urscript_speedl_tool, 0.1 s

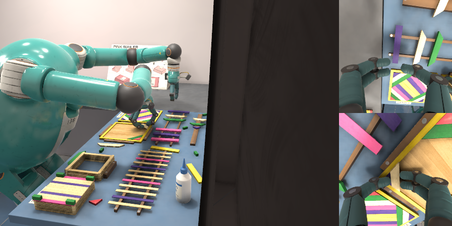R -107 463 1092, 1 100 1, -83 1 -56, 17, tips 0 -18 129, 12 16 131, -12 16 131. L 20 401 1282, 0 100 0, -14 0 -99, 20, tips 0 19 129, 12 -18 131, -12 -18 131. Base. Camera 1272, 0 34 94, 100 0 0

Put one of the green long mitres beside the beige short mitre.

speedl(in_tool([0.025, 0.017, -0.090, 0.00, 0.00, 0.26]), a=5) # right
rq_move(220) # right
set_thumb([0.000, 0.000, 0.000]) # right
set_index([0.000, 0.000, 0.000]) # right
set_middle([0.000, 0.000, 0.000]) # right
speedl(in_tool([0.010, 0.053, -0.060, 0.00, 0.00, 0.00]), a=5) # left
rq_move(215) # left
set_thumb([0.000, 0.000, 0.000]) # left
set_index([0.000, 0.000, 0.000]) # left
set_middle([0.000, 0.000, 0.000]) # left
set_base([0.000, 0.000, 0.00])
